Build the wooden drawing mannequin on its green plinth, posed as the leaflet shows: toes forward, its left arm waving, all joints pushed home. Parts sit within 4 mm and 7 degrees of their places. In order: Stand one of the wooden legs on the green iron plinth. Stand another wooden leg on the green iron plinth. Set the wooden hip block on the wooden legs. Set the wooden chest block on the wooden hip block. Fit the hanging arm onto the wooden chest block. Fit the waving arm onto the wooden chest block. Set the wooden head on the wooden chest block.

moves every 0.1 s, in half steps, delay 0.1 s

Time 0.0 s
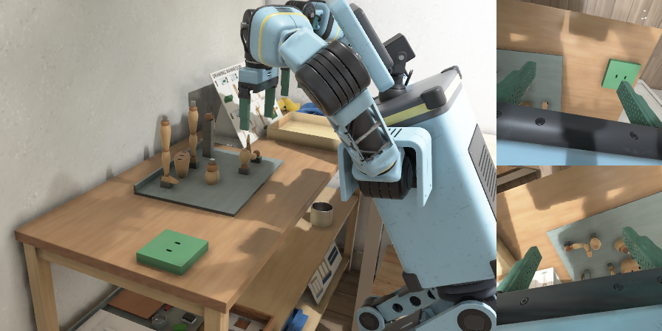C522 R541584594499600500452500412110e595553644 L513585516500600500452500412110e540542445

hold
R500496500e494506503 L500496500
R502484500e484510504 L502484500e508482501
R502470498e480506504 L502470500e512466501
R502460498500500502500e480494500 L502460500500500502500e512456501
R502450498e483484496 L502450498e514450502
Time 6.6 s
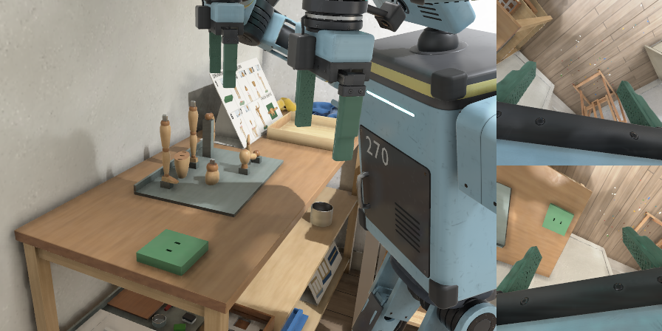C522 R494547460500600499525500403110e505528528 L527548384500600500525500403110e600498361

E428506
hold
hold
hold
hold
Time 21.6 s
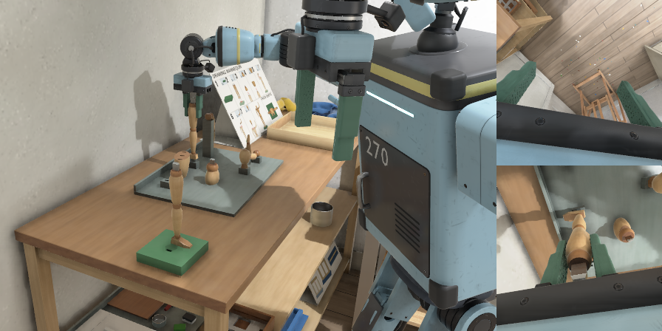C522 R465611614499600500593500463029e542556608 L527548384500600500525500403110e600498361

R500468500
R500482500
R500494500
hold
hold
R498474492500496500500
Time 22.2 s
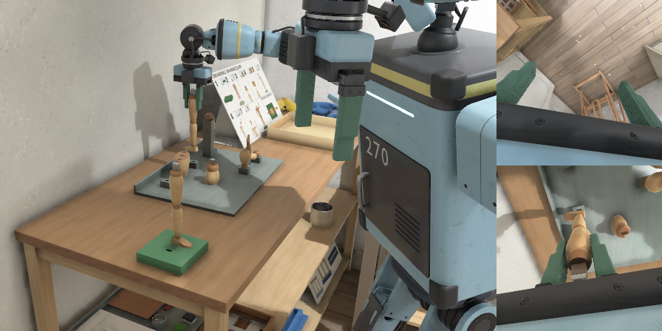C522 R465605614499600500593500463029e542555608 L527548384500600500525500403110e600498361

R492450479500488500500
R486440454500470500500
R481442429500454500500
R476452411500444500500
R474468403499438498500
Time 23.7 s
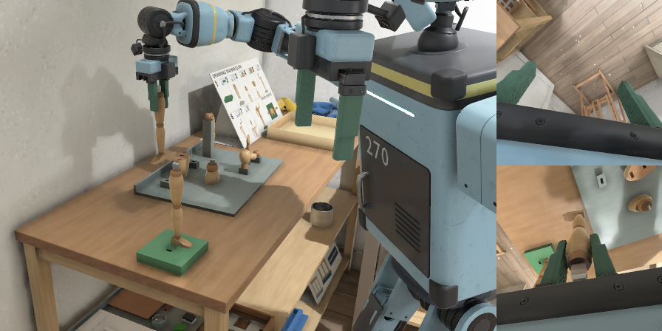C522 R449588548500600501544499590029e518541585 L528548384500600500525500403110e600498361

R486510402498438501500
R489512404500438500500
R491514403500436500500
R494516402500436500500
R496518402500438500500e474502434
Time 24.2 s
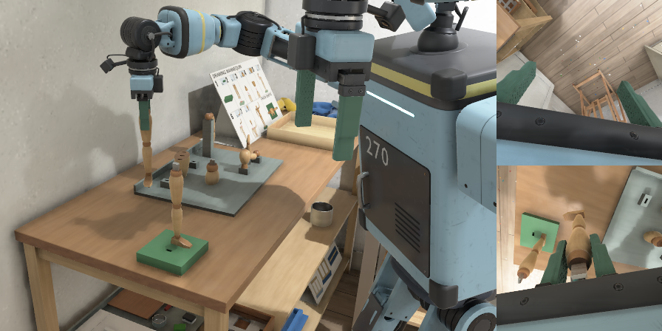C522 R445592521500600501484499599029e507541569 L527548384500600500525500403110e600498361

R499520403500438500500e479504435
R505520403498438501500e479506437
R511524404498436501500
R522528403498436501500
R534530404498440501500
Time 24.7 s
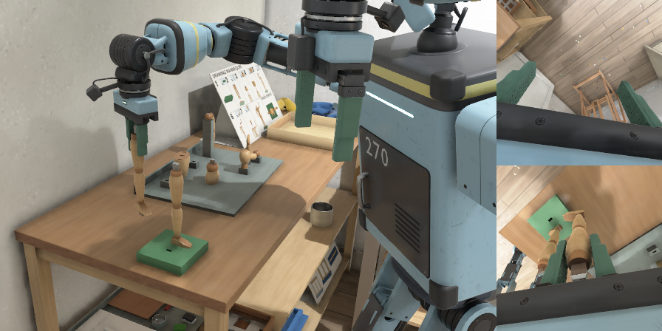C522 R447598494499600500430499572029e501543551 L527548384500600500525500403110e600499361

R551530420500450500500
R559528443500462500500
R556520468500478500500
R544514486
R522506498499498498500
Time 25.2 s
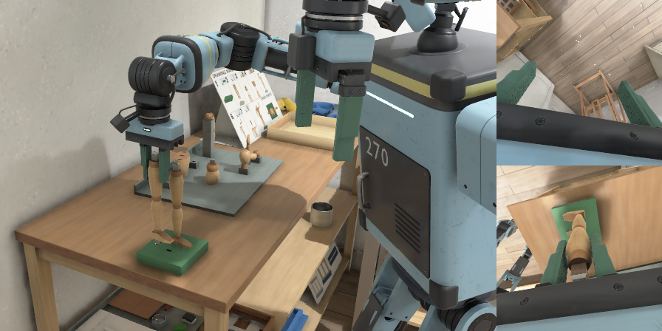C522 R460605477499600500409499543029e499546544 L527548384500600500525500403110e600498361

R506502500
R500500500500500500500
hold
hold
R507508519
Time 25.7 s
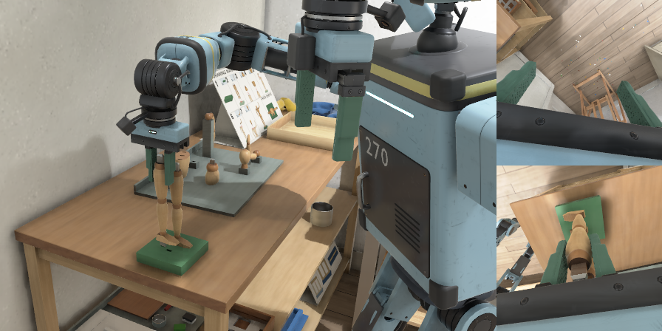C522 R462606477499600500409499542029e499546545 L527548384500600500525500403110e600498360

R513518534
R511520524
R504516507
hold
hold
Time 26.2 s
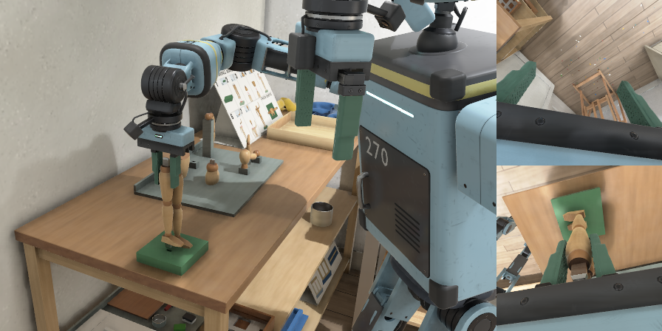C522 R464610482499600500409499542029e500547550 L527548384500600500525500403110e600498361

hold
R501500502
hold
R500502500
R500504500
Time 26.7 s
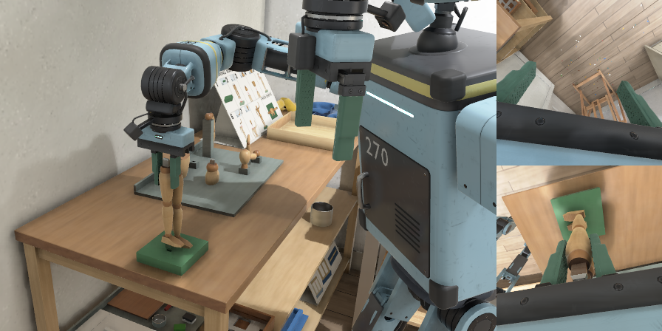C522 R464610482499600500409499542029e500547550 L527548384500600500525500403110e600498361

R500508500
R500510500
R500514500
R500518500
R500520500e499502498
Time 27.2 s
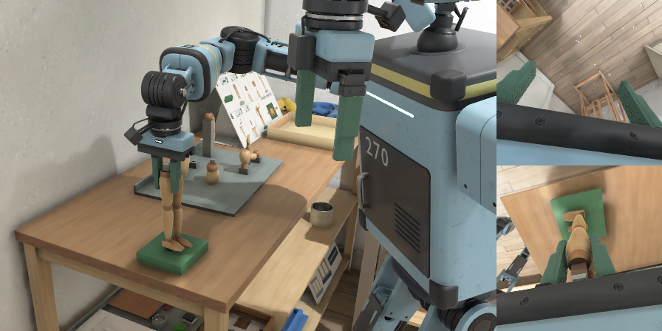C522 R464613482499600500409499542029e499549550 L527548384500600500525500403110e600498361

R500518500e501502498
R500510500e499502498
hold
hold
hold
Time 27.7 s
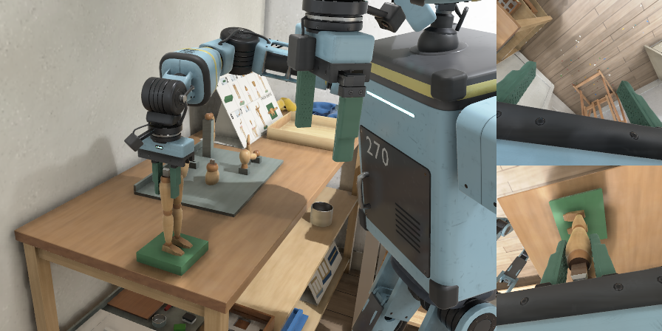C522 R464616482499600500409499542029e499549549 L528548384500600500525500403110e600498361

R500502500
R501500502500500500527
hold
hold
hold
R499496498
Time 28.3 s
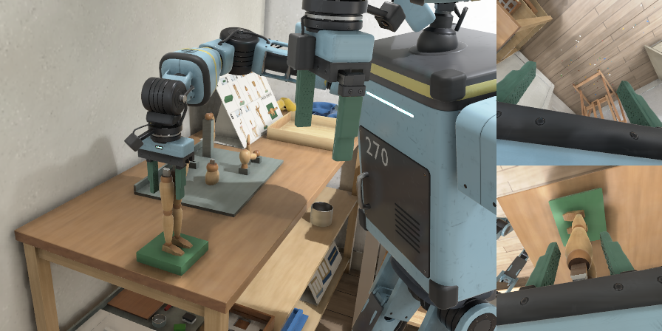C522 R464616482499600500409499542056e499549550 L527548384500600500525500403110e600498361

R499472498
R500442500
R500414506
R503402520500500500510
R510424560500496500500
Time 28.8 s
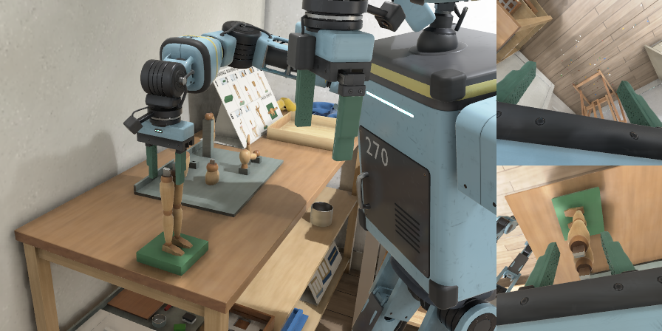C522 R464604482499600500409499542056e500544551 L527548384500600500525500403110e600498361

R517462601499494498500e533482593
R519496623499494498500
R520514627499494498500
R522530627501494498500
R521534623502494499500
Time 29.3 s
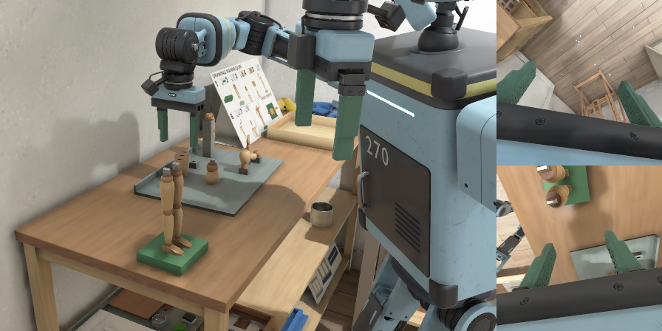C522 R468595509499600499407500538066e510542574 L527548384500600500525500403110e600498361

R520540621502494499500
R520544621499494498500
R519546619499494498500e572532576
R519548619502494499500
R518550615502494499500
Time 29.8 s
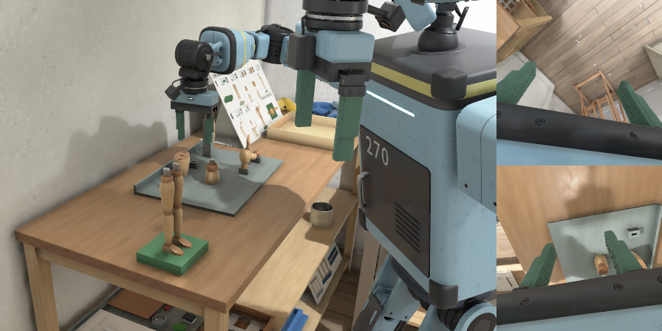C522 R474607542500600499405500532066e528552598 L527548384500600500525500403110e600498361

R518554615500494500500
R518558615500494500500
R517560611502494499500
R516558597
R514554581500496500500
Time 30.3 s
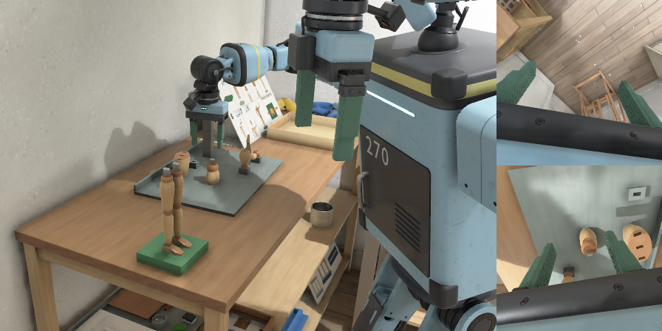C522 R479622574500600500404500527066e547561611 L527548384500600500525500403110e600498361

R509546558
R505536534
R502520514
hold
R500500500
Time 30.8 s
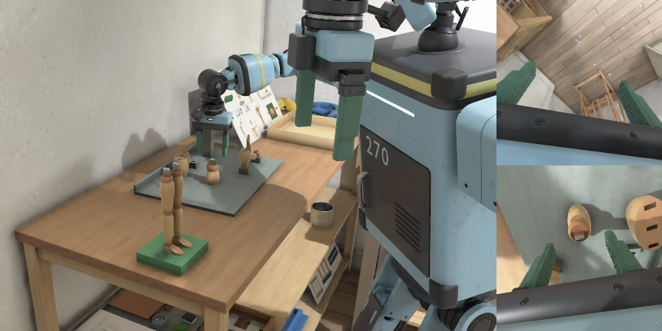C522 R482633588500600500403500525066e553564613 L527548384500600500525500403110e600498361

hold
R500504500
R499522498500498500500
R499542498500496500500
R499562498501496502500
R500574500
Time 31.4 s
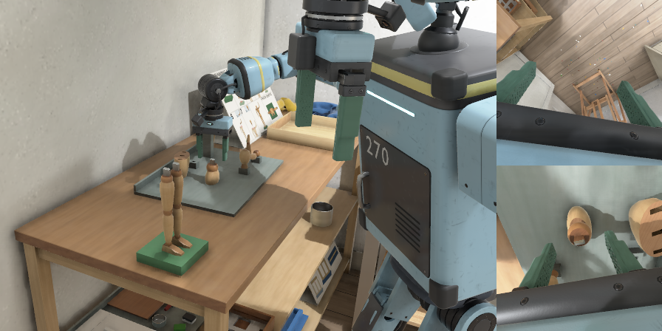C522 R482638588500600500403500523066e552564613 L527548384500600500525500403110e600498361

R500568500
R500552500500500500460
R500532500500500500460
R500514500499500502460
R500504500501500502460
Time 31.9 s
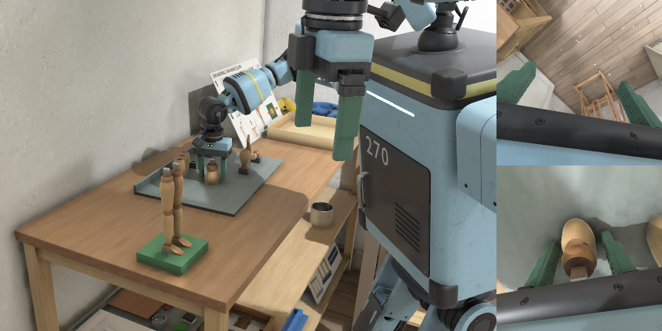C522 R481654588500600500403500522051e547566611 L527548384500600500525500403110e600498361

R501502502500500500490
R500502500499500498490
R500500500500500500490
R500494500
R500484500
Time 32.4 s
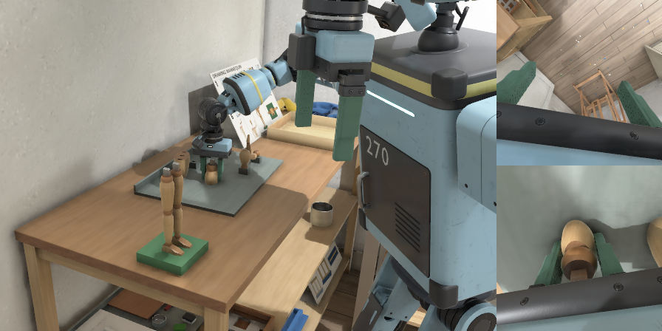C522 R481654588499600500403499522040e547566611 L527548384500600500525500403110e600498361

R500470500
R500462500
R500462500
R500468500
R499482498
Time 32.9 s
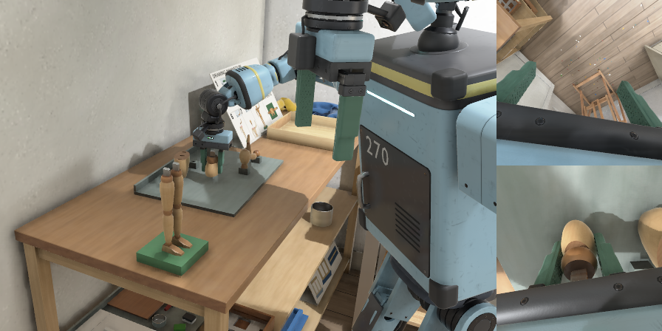C522 R481646588499600500403499522040e550565612 L527548384500600500525500403110e600498361

hold
R500500500
hold
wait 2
R498476486
R496450470
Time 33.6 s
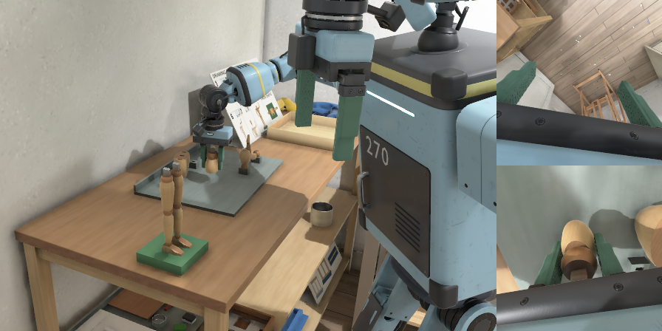C522 R481644588499600500403499522040e551565613 L527548384500600500525500403110e600498361

R491434444500504500500
R488428423499506498500
R485424407501504498500
R485426396500506500500
R484430393500506500500
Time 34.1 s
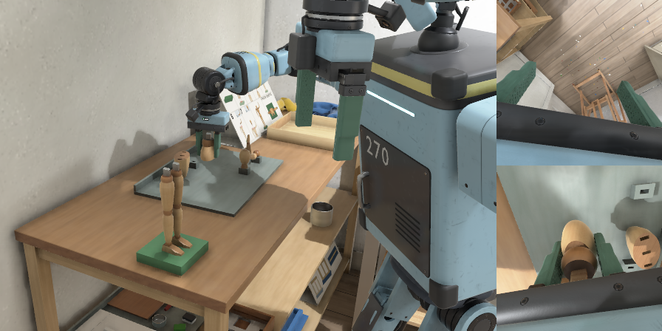C522 R479627571499600500403499525040e545562610 L527548384500600500525500403110e600498361

R484432393500506500500e433470458
R483434389500506500500e428464449
R483436389499506498500e428464441
R484442386499506498500e427466430
R482442385500506500500e432462425
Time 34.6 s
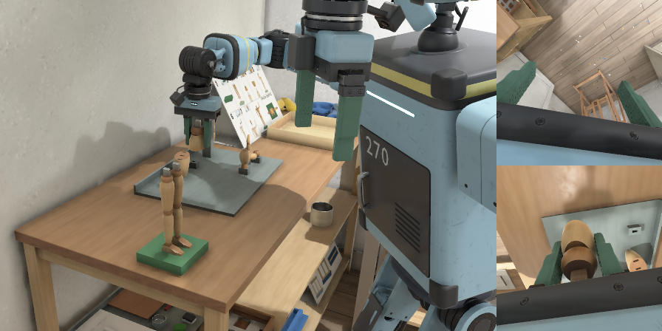C522 R474608541500600500405500531040e526555598 L527548384500600500525500403110e600498361

R483448384500508500500e437464418
R483448382500508500500e441468410
R482450380499506502500e447466404
R483464382500506500500e454470398
R483474391500506500500
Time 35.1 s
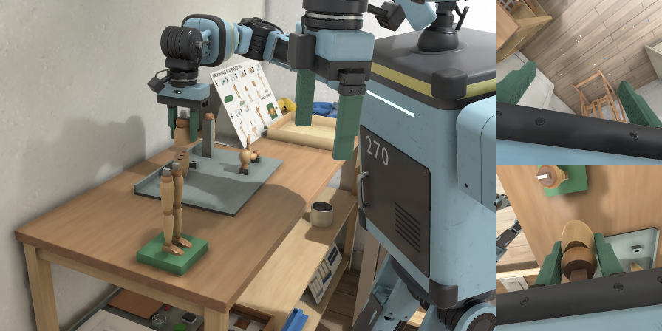C522 R470593508500600500407500537040e509545574 L527548384500600500525500403110e600498361

R485490405499506502500
R491514434
R495524464498502501500
R497518488
R499506498500500500500
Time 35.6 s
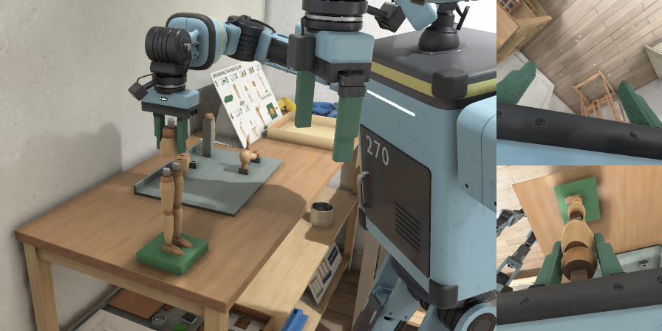C522 R466592486500600500409500542040e502543555 L527548384500600500525500403110e600498361

hold
hold
R500510500
R500520500
R501520502
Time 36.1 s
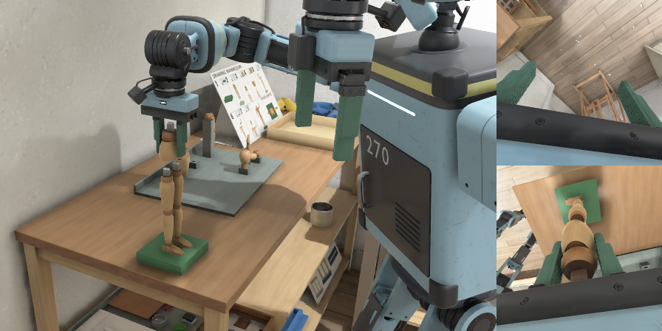C522 R466594486500600500409500541040e502544554 L527548384500600500525500403110e600498361

R500514500
R500508500
hold
hold
R498502501
R498504501
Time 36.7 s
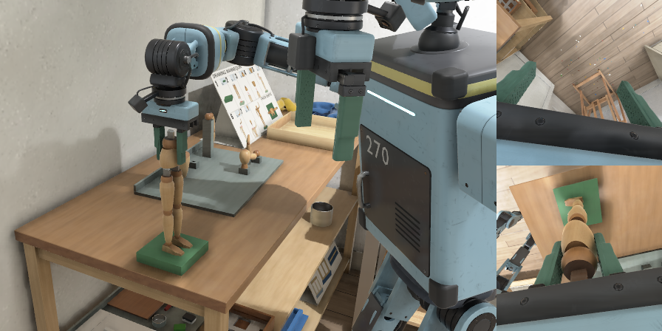C522 R466598486500600500409500541040e501545554 L527548384500600500525500403110e600498361

R498508501
R500510500
R500514500
R500518500
R500520500
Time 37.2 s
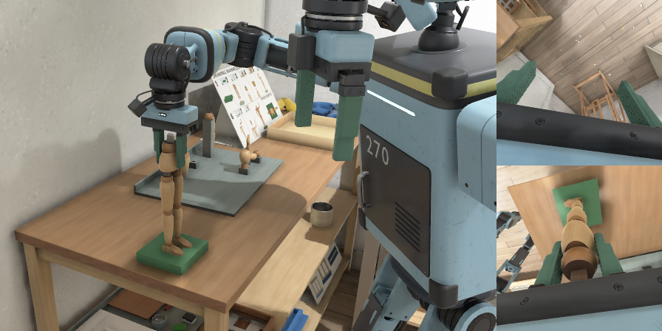C522 R466600486500600500409500541040e501546555 L527548384500600500525500403110e600498361

R500518500
R500510500
hold
hold
R500502500
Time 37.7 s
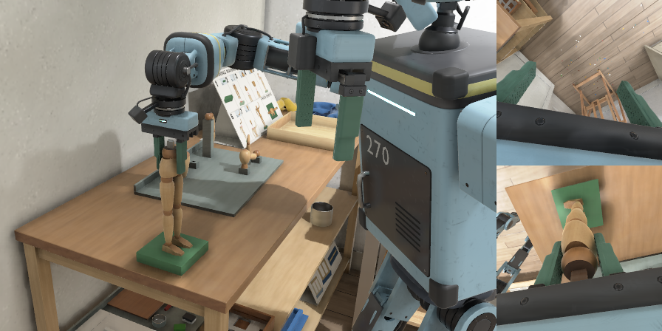C522 R466603486500600500409500542040e501548555 L528548384500600500525500403110e600498361

R498500501500500500526
hold
R500500500
hold
R500496500
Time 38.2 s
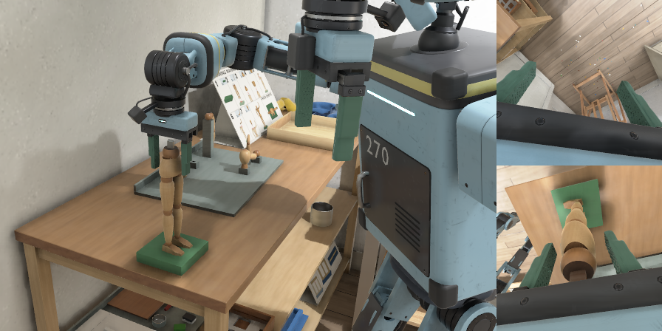C522 R466603486500600500409500542066e501548555 L527548384500600500525500403110e600498361

R500474500
R500446500
R499418502e507458496
R497410513500498500504e511454503
R496446555500494500500
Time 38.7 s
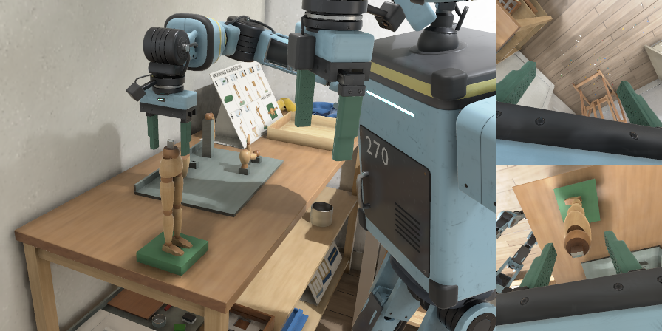C522 R465590486500600500409500541066e502543554 L527548384500600500525500403110e600498361

R491490600500492500500
R489522621499490498500
R489532621499490498500
R492536616502490499500
R491538612502490499500e541524574
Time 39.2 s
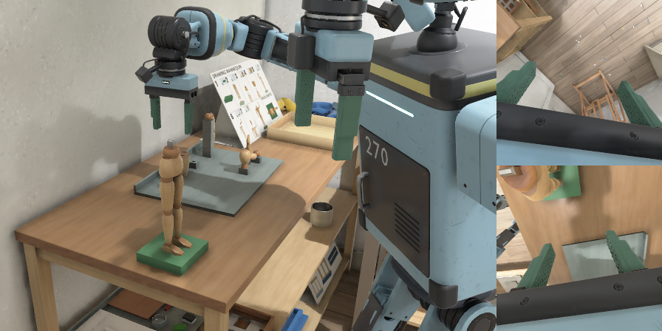C522 R463590514500600499406500534070e509544573 L527548384500600500525500403110e600498361

R491540612500490500500e543522569
R491542614500490500500
R491548614500490500500
R491546612500490500500
R491546612502490499500
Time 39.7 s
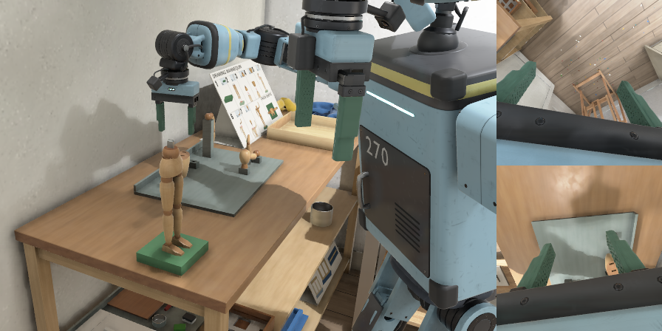C522 R461602546500600499403500524070e521552592 L527548384500600500525500403110e600498361

R490548610502490499500
R490552608500490500500
R490556608500490500500
R491560606500490500500e524512519
R492562602500490500500
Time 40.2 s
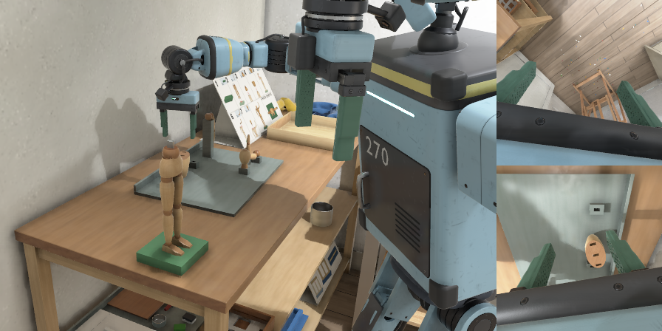C522 R458617576501600500401501514070e530559601 L527548384500600500525500403110e600498361

R493558589501492502500
R494558572501494502500
R496550549
R498540525502498499500
R498522509
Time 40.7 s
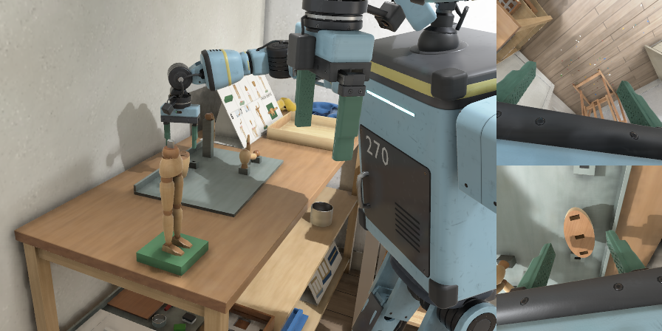C522 R457632596500600500400500509070e533563603 L527548384500600500525500403110e600498361

hold
hold
hold
R502520499499500502500
R504542499
R504552499
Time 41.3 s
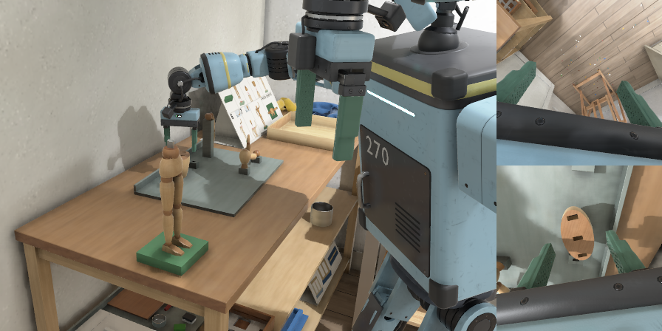C522 R457635596499600500400500508070e532564603 L527548384500600500525500403110e600498361

R500546500500500500460
R500530500500500500460
R500514500501500502460
R500504500501500502460
R500502500500500500490
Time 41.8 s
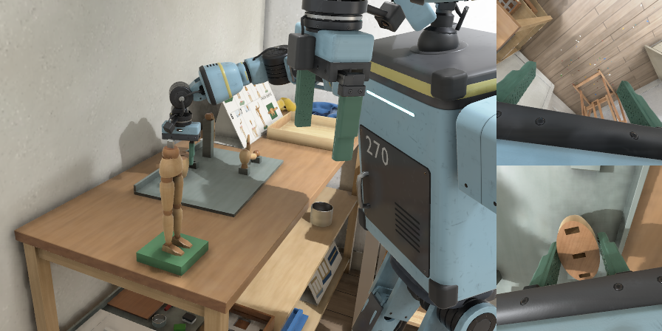C522 R457645596499600500400499508046e531567602 L527548384500600500525500403110e600498361

R500502500500500500490
R500500500500500500490
R500494500
R500484500
R500470500
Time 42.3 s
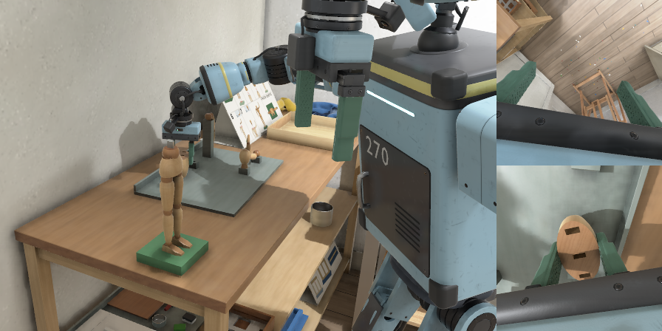C522 R457644596499600500400499508045e531567602 L527548384500600500525500403110e600498361

R500462500
R500462500
R500468500
R500482500
R500494500
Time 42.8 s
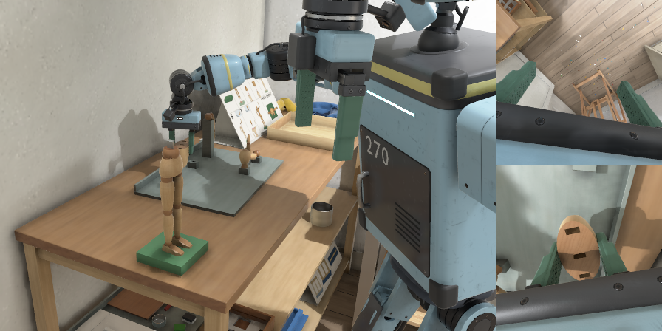C522 R457635596499600500400499508045e533564603 L527548384500600500525500403110e600498361

hold
hold
R502478485500502500500
R503456464500504500500
R503438441500506500500
R506432422500506500500e493478496
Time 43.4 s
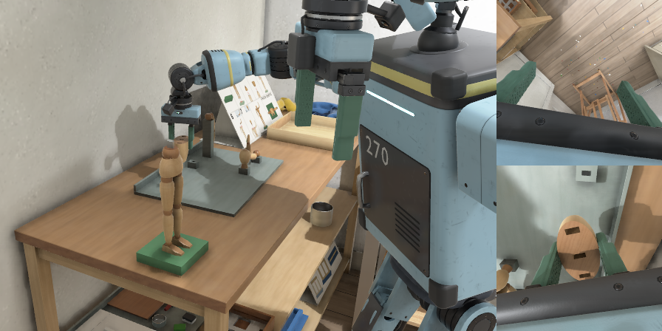C522 R458629591499600500401499511045e534563604 L527548384500600500525500403110e600498361

R508428407500508500500e487474491
R509426400499510498500
R508428398500510500500
R507430397500508500500
R509432396500508500500
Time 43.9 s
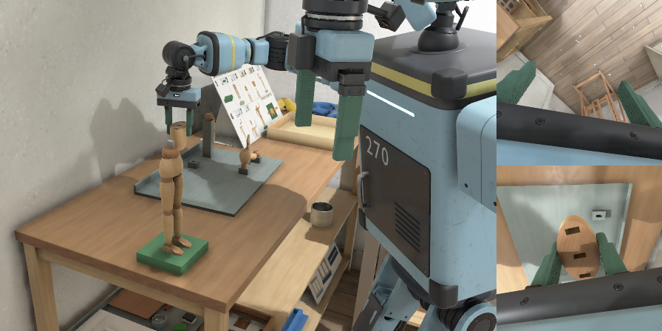C522 R460609565498600500402498519045e530557601 L527548384500600500525500403110e600498361

R509432394500510500500
R509434394500510500500e461462457
R508434392498510499500
R508436392498510501500
R508438392500510500500
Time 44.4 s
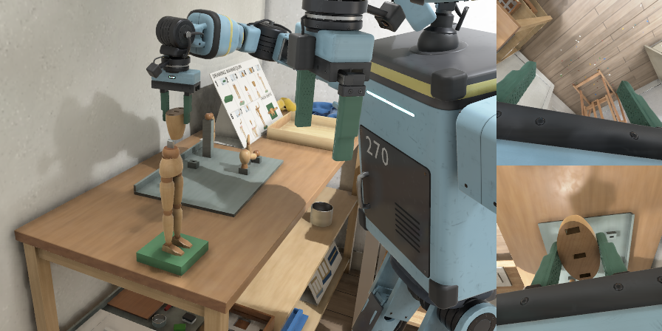C522 R462590535498600500404499528045e519548590 L527548384500600500525500403110e600498361

R508438392500510500500
R508440392500510500500e465456422
R510444390500510500500e469456417
R510448390500510500500e472460412
R508456398500508500500
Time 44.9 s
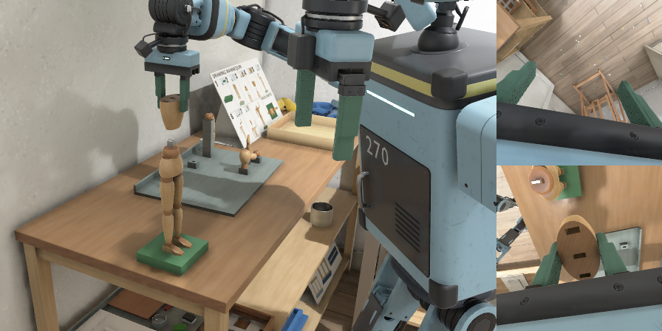C522 R465574505499600500407499537045e509538569 L527548384500600500525500403110e600498361

R507470411500508500500
R505486434499506502500
R503504458
R503508481
hold
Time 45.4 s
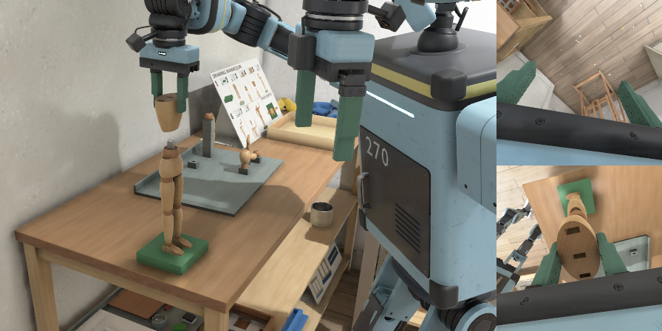C522 R466570486498600500409498542045e504532552 L527548384500600500525500403110e600498361

R500500500
hold
hold
R500508500
R499518498
R500520500
